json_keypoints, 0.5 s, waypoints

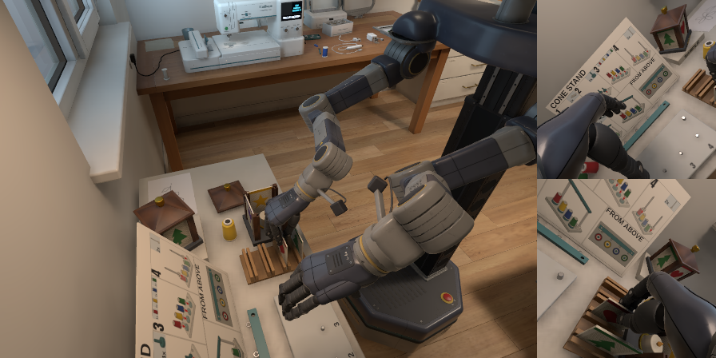R 609 13 95, 5 -1 -100, 99 -13 5, 0, tips 15 38 126, 25 53 127, 6 54 127, -10 40 66, -21 39 60. L 652 242 231, 0 0 -100, -92 40 0, 96, tips 15 12 123, 21 -106 124, 4 -106 125, -12 -107 122, -28 -104 102. Camera 834 446 728, -31 -68 -67, -90 43 -2
{"right": {"points": [602.8, 14.7, 215.1, 599.0, 14.6, 94.7, 618.8, 11.9, 95.7], "thumb": [14.7, 38.4, 125.8], "index": [24.8, 53.3, 126.6], "middle": [6.3, 53.5, 126.6], "ring": [-9.6, 39.9, 65.8], "little": [-21.0, 38.6, 59.6]}, "left": {"points": [651.8, 241.8, 350.9, 598.7, 264.9, 230.8, 705.0, 218.6, 230.9], "thumb": [15.1, 12.0, 123.1], "index": [21.1, -105.7, 124.2], "middle": [4.0, -106.2, 125.3], "ring": [-12.5, -106.9, 121.5], "little": [-28.1, -104.4, 102.2]}}

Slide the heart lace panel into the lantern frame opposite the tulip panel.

{"right": {"points": [602.6, 14.5, 281.7, 598.7, 14.5, 161.3, 618.5, 11.8, 162.3], "thumb": [16.8, 52.6, 119.8], "index": [22.7, 48.9, 124.0], "middle": [5.8, 49.1, 123.0], "ring": [-9.6, 40.3, 60.7], "little": [-20.1, 38.9, 55.8]}, "left": {"points": [651.5, 241.1, 350.8, 598.8, 264.4, 230.6, 705.3, 218.4, 231.0]}}
